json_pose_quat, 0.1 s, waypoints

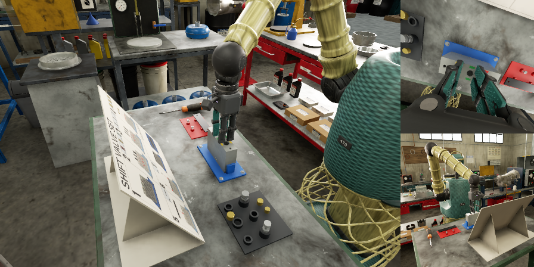R 650 -49 121, 0 0 -100, 14 -99 0, 29. Camera 876 511 554, -21 -78 -59, -97 26 1
{"arm": {"position": [0.650, -0.049, 0.121], "rotation": [0.001, -0.998, -0.069, 0.001], "gripper": 0.029}}

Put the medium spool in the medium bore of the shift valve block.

{"arm": {"position": [0.650, -0.033, 0.127], "rotation": [0.003, -0.998, -0.069, -0.001]}}
